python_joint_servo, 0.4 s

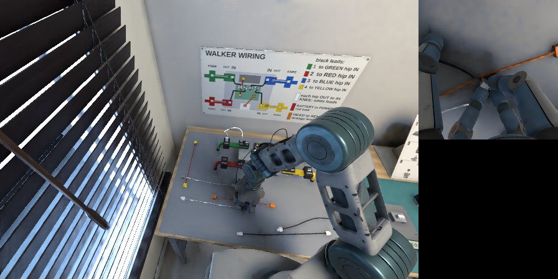R joints 50 -96 36 125 0 19 -158, 387 95 20, 1 0 -100, -92 -39 -1, 90, tips 0 -94 158, 12 0 158, 0 16 157, -12 0 159. Torso joints 578. Base. Camera 17 178 806, 65 13 -75, 19 -98 0
arm.servo_j([0.877, -1.671, 0.626, 2.176, 0.004, 0.333, -2.751])
arm.gripper.move(0.090)
arm.move_thumb(0.000, -0.094, 0.158)
arm.move_index(0.012, 0.000, 0.158)
arm.move_middle(0.000, 0.016, 0.157)
arm.move_ring(-0.012, 0.000, 0.159)
torso.move(0.578)
base.move(0.000, 0.000, 0.000)

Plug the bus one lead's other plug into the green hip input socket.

arm.servo_j([0.877, -1.670, 0.628, 2.176, 0.004, 0.332, -2.751])
arm.move_thumb(0.000, -0.093, 0.158)
arm.move_index(-0.003, 0.000, 0.152)
arm.move_ring(0.002, 0.000, 0.152)
